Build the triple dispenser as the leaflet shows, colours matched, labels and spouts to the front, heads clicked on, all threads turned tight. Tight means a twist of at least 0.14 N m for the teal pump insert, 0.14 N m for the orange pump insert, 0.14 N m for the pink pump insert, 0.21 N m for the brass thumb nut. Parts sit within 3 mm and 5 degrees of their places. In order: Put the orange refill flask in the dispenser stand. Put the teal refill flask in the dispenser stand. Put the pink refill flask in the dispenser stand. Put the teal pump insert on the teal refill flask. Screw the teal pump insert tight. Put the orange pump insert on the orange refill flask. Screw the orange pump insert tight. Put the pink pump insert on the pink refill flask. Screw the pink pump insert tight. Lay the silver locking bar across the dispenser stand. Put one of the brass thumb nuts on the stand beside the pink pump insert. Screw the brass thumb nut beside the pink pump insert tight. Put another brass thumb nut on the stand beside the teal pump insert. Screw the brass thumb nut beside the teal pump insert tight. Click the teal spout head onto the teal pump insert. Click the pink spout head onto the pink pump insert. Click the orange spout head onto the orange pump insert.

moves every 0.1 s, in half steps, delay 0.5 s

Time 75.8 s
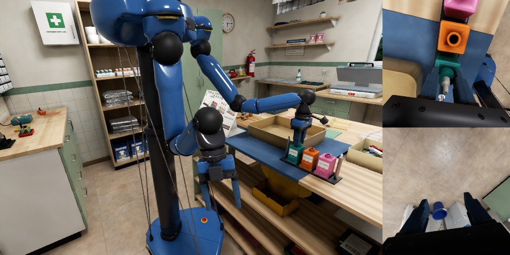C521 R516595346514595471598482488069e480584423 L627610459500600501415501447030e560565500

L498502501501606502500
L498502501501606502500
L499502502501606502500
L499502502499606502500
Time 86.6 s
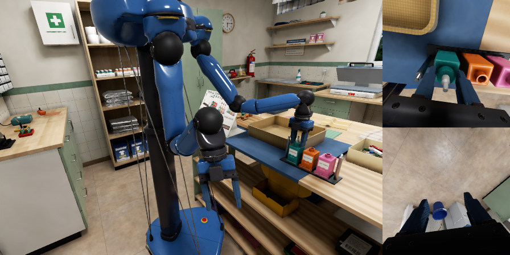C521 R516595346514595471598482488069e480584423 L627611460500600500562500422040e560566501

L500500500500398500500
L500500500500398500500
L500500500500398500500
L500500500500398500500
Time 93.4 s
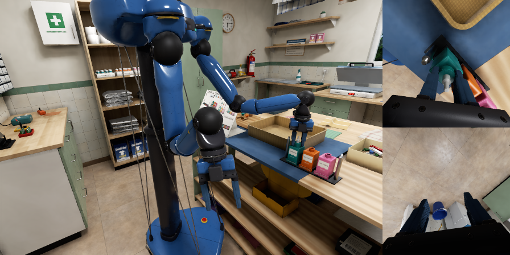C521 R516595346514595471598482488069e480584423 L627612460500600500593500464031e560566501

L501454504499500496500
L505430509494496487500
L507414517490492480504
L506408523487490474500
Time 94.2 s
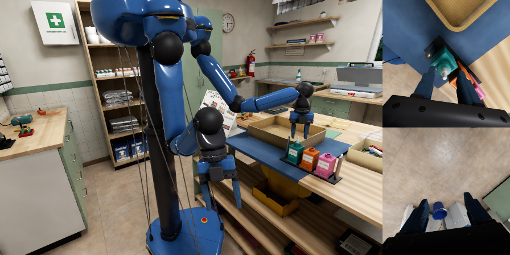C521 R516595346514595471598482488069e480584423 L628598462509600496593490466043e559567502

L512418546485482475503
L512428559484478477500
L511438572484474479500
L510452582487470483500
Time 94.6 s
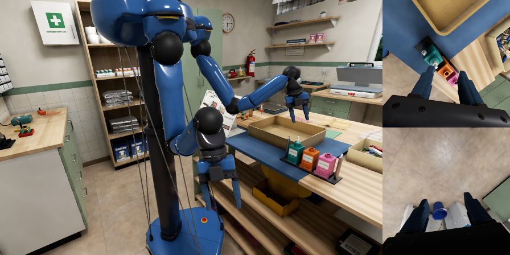C521 R516595346514595471598482488069e480584423 L630577468532594485591465476048e555571507

L510464591488468487500
L511476594489468489500
L509484597489466490500
L508492601490466492500
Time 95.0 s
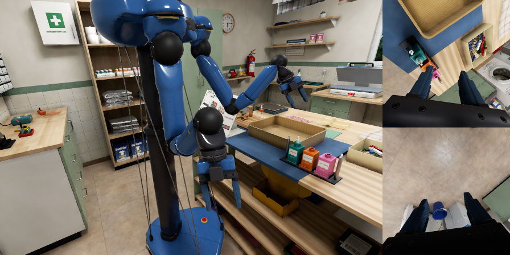C521 R516595346514595471598482488069e480584423 L633561481551584481585448496051e555572512

L508496601490466494500
L507498604489466497500
L507500604489466497500
L507500604489466497500
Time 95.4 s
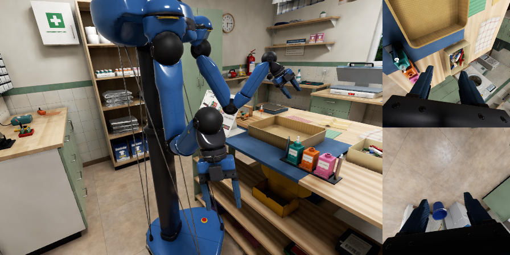C521 R516595346514595471598482488069e480584423 L635555501562577488578441522051e553574520

L507498604487466499500
L505500604486466502500
L505500604486466502500
L504500602486466504500
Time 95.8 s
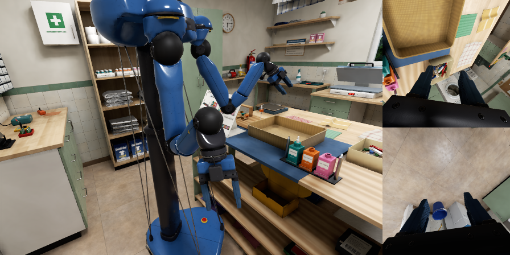C521 R516595346514595471598482488069e480584423 L636555524566575498567442546051e551576528

L504500600487466506500
L504500600487466506500
L503502598488466507500
L500504595488468509500
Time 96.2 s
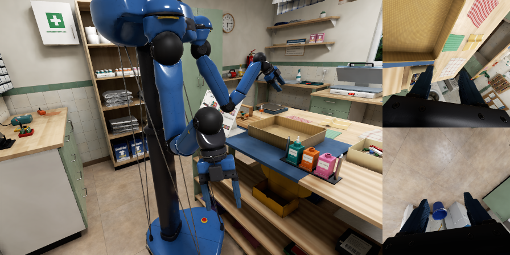C521 R516595346514595471598482488069e480584423 L638555548565575507552448568051e553575536

L500508593488468509500
L501516591487468512500
L500526587487468514500
L499536581486470516500
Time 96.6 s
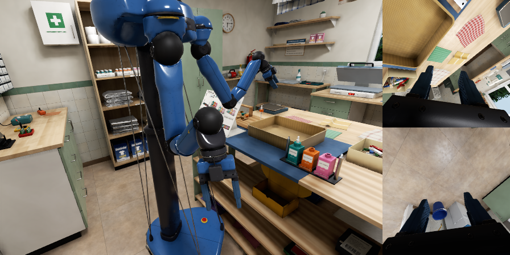C521 R516595346514595471598482488069e480584423 L639555570559579515534459584051e558571545

L500546577486472518500
L498558569484474519500
L496568561485476521500
L495576551484480525500
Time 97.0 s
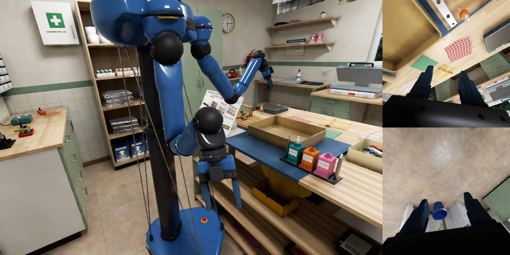C521 R516595346514595471598482488069e480584423 L639559590547586519516470594051e562566554

L495584543482484526500
L495590536482484526500
L496590532484486527500
L498576523487490522500
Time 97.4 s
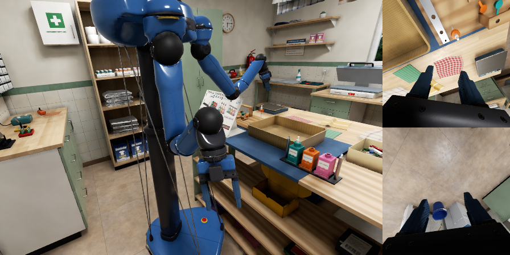C521 R516595346514595471598482488069e480584423 L639572606529594516500483599051e565561561

L498554515490492517500
L498528509
L499506502
hold
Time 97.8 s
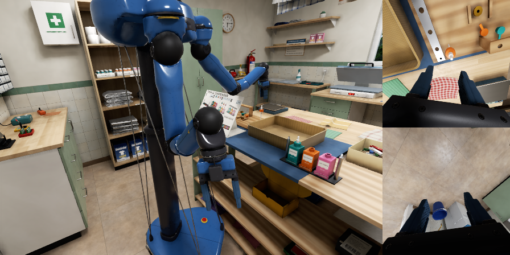C521 R516595346514595471598482488069e480584423 L638591614508600505489496599051e569553568

L499498498500500500500
hold
L500500500
L500504500
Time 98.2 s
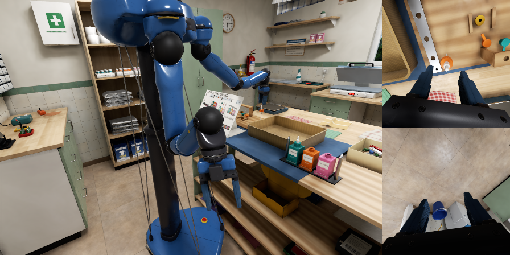C521 R516595346514595471598482488069e480584423 L637599617500600500486500599051e572548571

L499516502
L499530502
L498540501
L500544500
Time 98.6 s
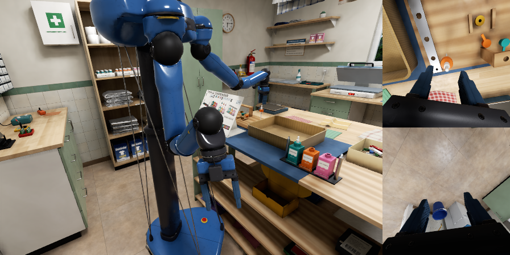C521 R516595346514595471598482488069e480584423 L637599617500600500486500599051e572548571

L501544502
L501538502
L500528500
L500520500
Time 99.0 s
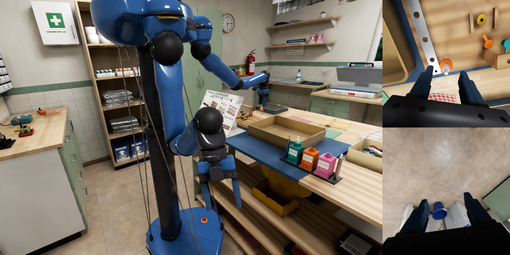C521 R516595346514595471598482488069e480584423 L637605617500600500486500599051e572549571

L498510499
hold
L500500500
L501500502500500500460
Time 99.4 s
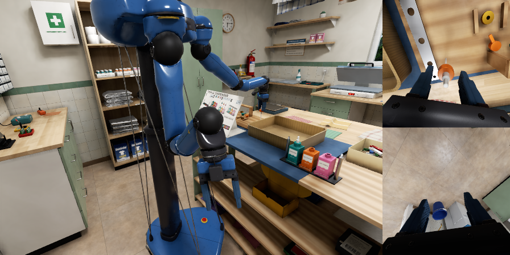C521 R516595346514595471598482488069e480584423 L637613617500600500486500599051e572548571

L500500500500500500460
L500500500500500500460
hold
L500498500500500500460
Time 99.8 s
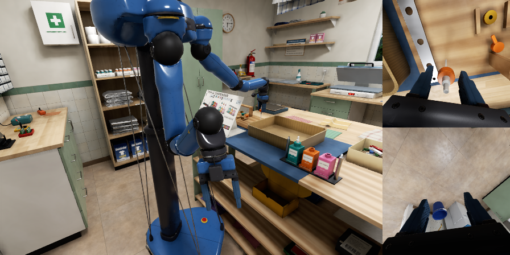C521 R516595346514595471598482488069e480584423 L637615617500600500486500599051e572549571

L498498499500500500466
hold
L500500500
hold
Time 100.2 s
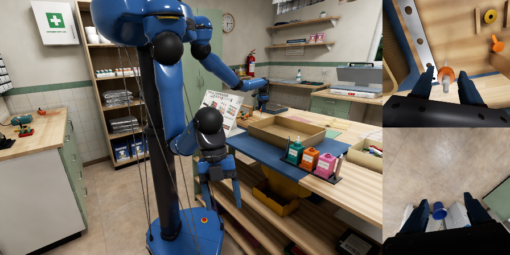C521 R516595346514595471598482488069e480584423 L637615617500600500486500599034e572548571

hold
hold
hold
hold
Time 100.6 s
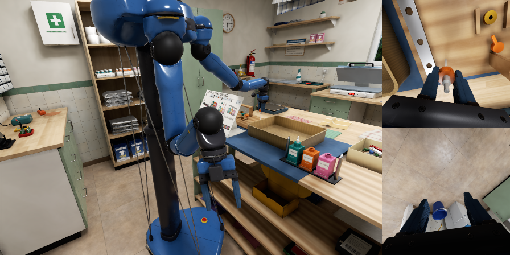C521 R516595346514595471598482488069e480584423 L637615617500600500486500599030e572549571

hold
L498500501
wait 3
L501478496
L505454488501496498500
L516438467502488491500
L525432446505480486500
L533432431504474482500
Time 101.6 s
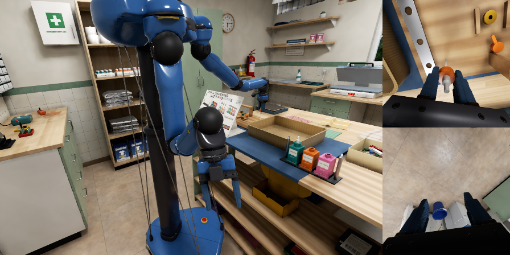C521 R516595346514595471598482488069e480584423 L637615617500600500486500599030e572549571

L536434424503472481500
L537436422503470479500
L535438420501470479500
L532444417497470480500
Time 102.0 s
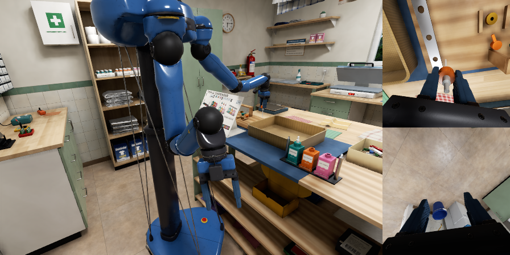C521 R516595346514595471598482488069e480584423 L640602610506600503477498597030e570554566

L528450412493470483500
L524458405492470486500
L519468402491470488500
L514476399487470489500
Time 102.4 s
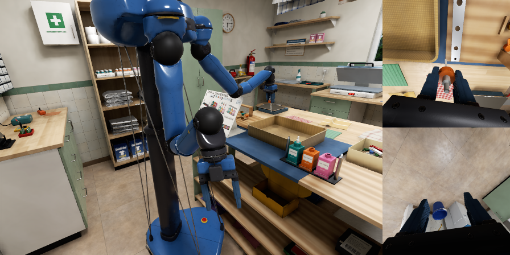C521 R516595346514595471598482488069e480584423 L648588593520598508456501590030e569560556

L510480396485472491500
L505488395484472494500
L503494396484472496500
L503498394483472498500
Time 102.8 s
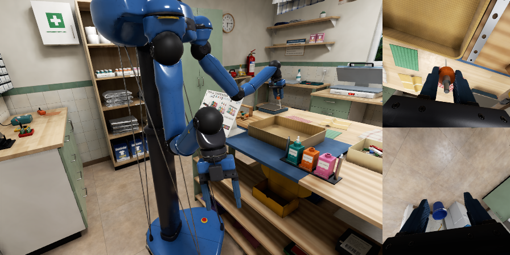C521 R516595346514595471598482488069e480584423 L653579573529595509437512577030e570562547

L500500392481472499500
L498500393481472499500
L498500393482472501500
L500500392482472501500
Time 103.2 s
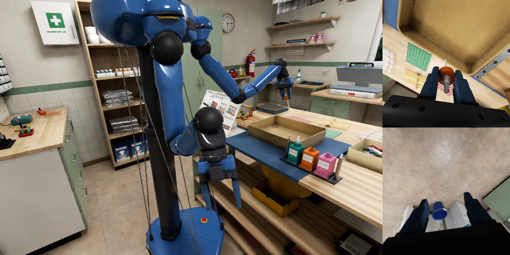C521 R516595346514595471598482488069e480584423 L655576549533594506423523559030e569564537

L501500394484472500500
L499502395484472500500
L494502394482472503500
L491504395483472507500
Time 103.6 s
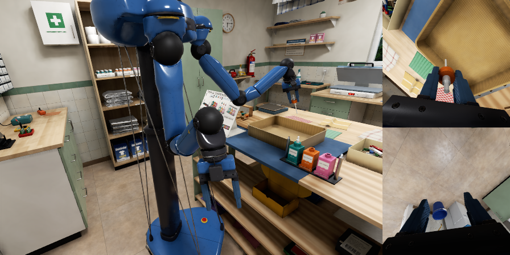C521 R516595346514595471598482488069e480584423 L655576525533595500412530537030e569565528

L487506396486470508500
L483510397489468511500
L478512400491468515500
L474514403494468516500
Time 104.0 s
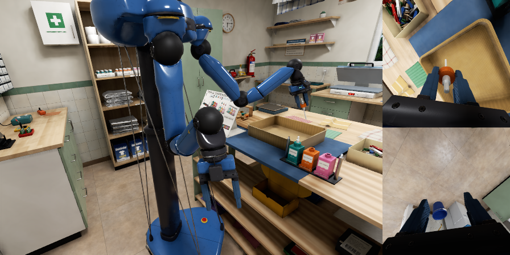C521 R516595346514595471598482488069e480584423 L654576502532595495406532513030e569564518

L471516406494470516500
L469516413496470518500
L466518418499470519500
L462520421501470520500
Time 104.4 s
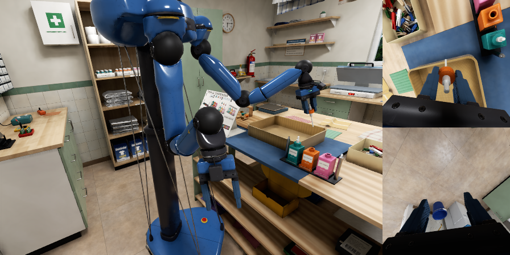C521 R516595346514595471598482488069e480584423 L651579479525597494404524488030e570560507

L463518425503472520500
L469514438504476515500
L478510456503482512500
L488506476500490506500
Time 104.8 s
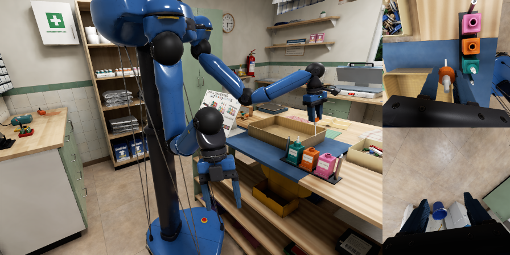C521 R516595346514595471598482488069e480584423 L644583459513599496407511465030e572555497

hold
hold
hold
hold
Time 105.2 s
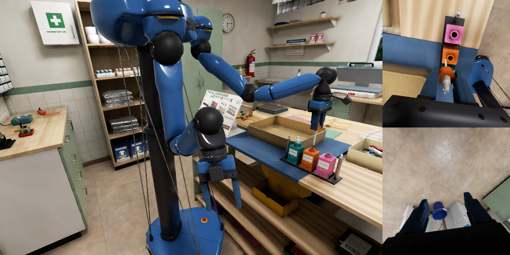C521 R516595346514595471598482488069e480584423 L637586445500600501414501448030e573548489

hold
L499516502
L499534504
L500546506
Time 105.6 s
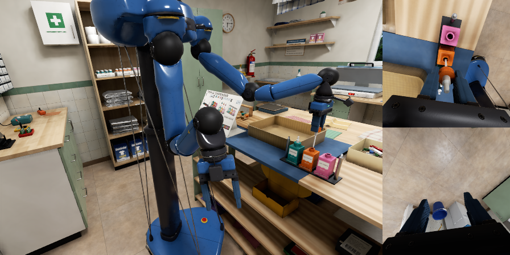C521 R516595346514595471598482488069e480584423 L637587444500600500415500447030e573548488

L501550502
L500552500
L498548501
L498540501
L500534500
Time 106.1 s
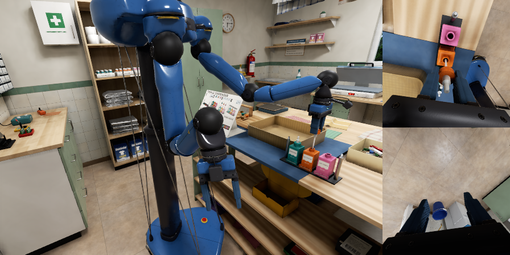C521 R516595346514595471598482488069e480584423 L636592445500600500415500447030e572550489

L500528500
L500524500
L500522500
L500518500
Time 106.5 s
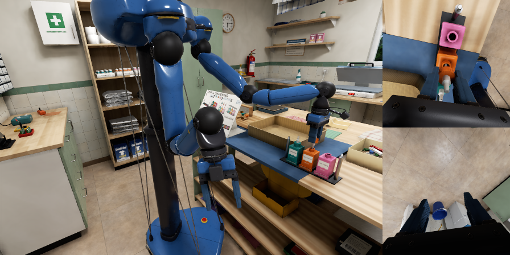C521 R516595346514595471598482488069e480584423 L636603445499600500415500447030e571551490

L498514501
L500514500
hold
hold
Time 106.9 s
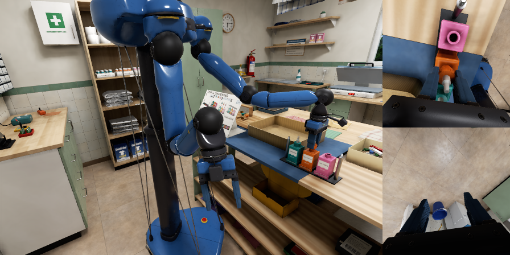C521 R516595346514595471598482488069e480584423 L636609445500600500415500447030e571552490

hold
hold
L500504500502506499500
L500504500502544499500
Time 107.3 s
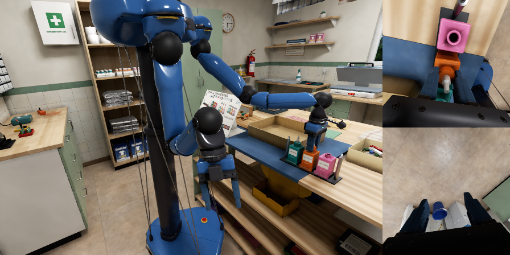C521 R516595346514595471598482488069e480584423 L636611445499600500415499447030e571551490

L500504500500586500500
L500504500500604500500
L500504500500606500500
L500504500500606500500
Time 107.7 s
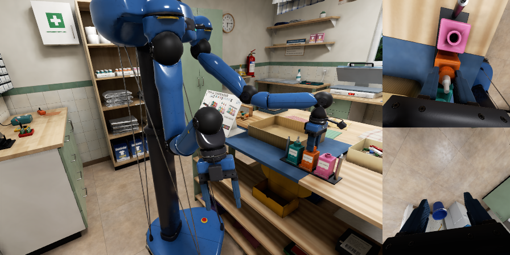C521 R516595346514595471598482488069e480584423 L636611445499600500414500449030e571551490

L500504500500606500500
L500504500498606501500
L499504498498608501500
L499504498500608500500
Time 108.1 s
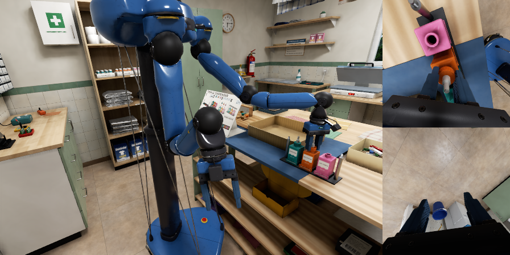C521 R516595346514595471598482488069e480584423 L636611445500600501402500517030e571551490

L499504498500608500500
L498504499498606501500
L498504499499606502500
L498504499499608502500
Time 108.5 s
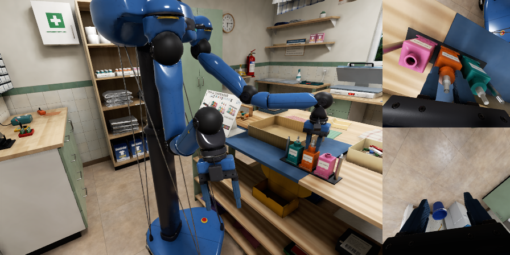C521 R516595346514595471598482488069e480584423 L636611445500600501444499583030e571551490

L498504499499608502500
L498504499499606502500
L498504499499606502500
L496504501499608502500
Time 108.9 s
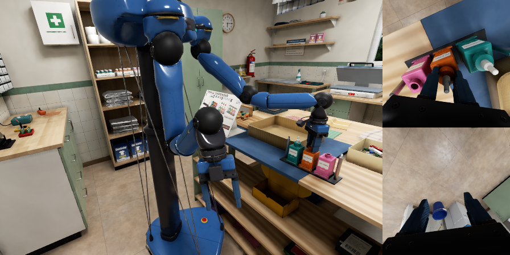C521 R516595346514595471598482488069e480584423 L637611445500600501521499598030e571552490

L496504501499606502500
L498504501501606502500
L498504501501608502500
L498504501501608502500
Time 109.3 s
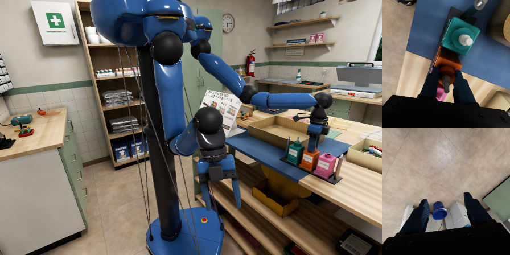C521 R516595346514595471598482488069e480584423 L637611445501600501586499552030e570552490

L498504501501606502500
L499504502501606502500
L499504502501606502500
L499504502502608501500
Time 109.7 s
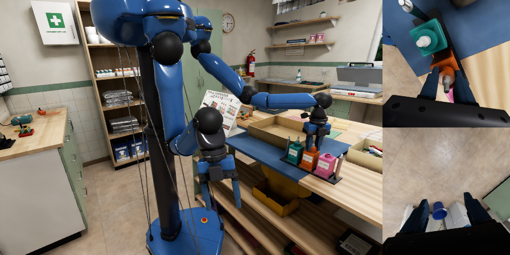C521 R516595346514595471598482488069e480584423 L636611445501600500596499474030e570552490

L499504502502608501500
L499504502502606501500
L501504502500600500510
L501504502500562500500
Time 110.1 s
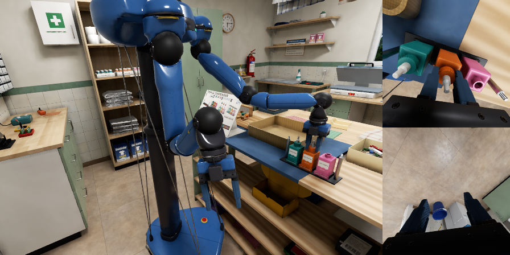C521 R516595346514595471598482488069e480584423 L636611445500600499548499412030e570552490

L501504502502522499500
hold
L499498498500494500500
L499496498500458500500
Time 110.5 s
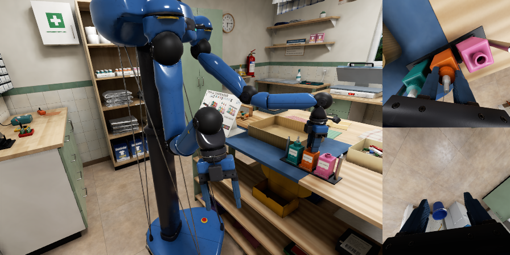C521 R516595346514595471598482488069e480584423 L636612445500600500472499404030e570552490

L498496501502418499500
L499498502500400500500
L500498500500398500500
L500498500500398500500
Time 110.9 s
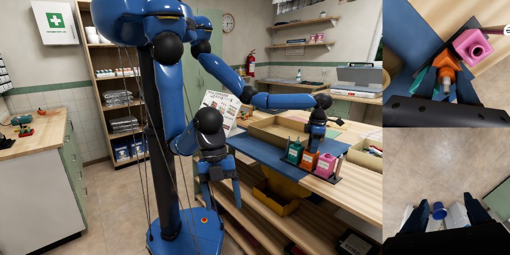C521 R516595346514595471598482488069e480584423 L636612445500600500465500406040e570552490

L500498500500398500500
L500500500500398500500
L500500500502398499500
L500500500502398499500
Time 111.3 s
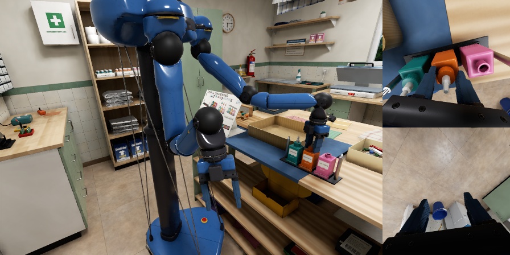C521 R516595346514595471598482488069e480584423 L636612445500600500533500405040e570552490

L500498500500398500500
L500498500500398500500
L500500500500396500500
L498500501500398500500
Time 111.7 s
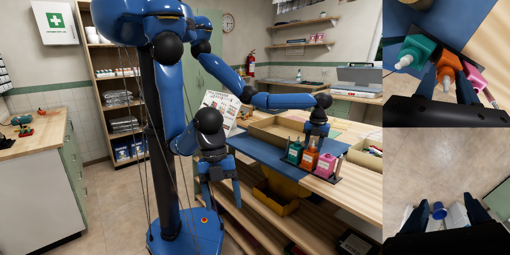C521 R516595346514595471598482488069e480584423 L636612445500600500590500456040e570552490

L498500501500398500500
L500500500500398500500
L500500500500398500500
L501498502500396500500
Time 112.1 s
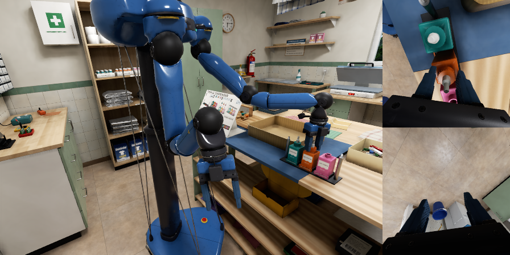C521 R516595346514595471598482488069e480584423 L636612445500600500594500533040e571552490

L501498502502398499500
L500500500502398499500
L499500498499398498500
L500500500499398498500
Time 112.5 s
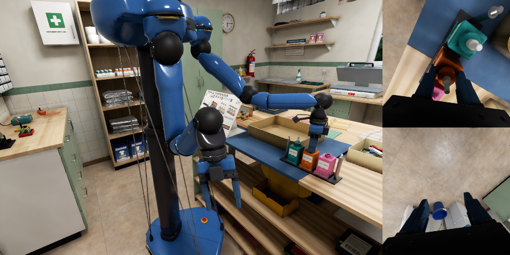C521 R516595346514595471598482488069e480584423 L636612445500600500544500590040e571552490

L498500501500398500500
L498498501500398500500
L500498500500404500500
L500500500500442500500
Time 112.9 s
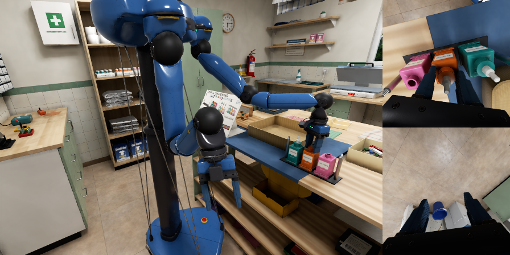C521 R516595346514595471598482488069e480584423 L636612445500600501467499594040e570552490

L500500500500480500500
hold
L500498500500500500487
hold
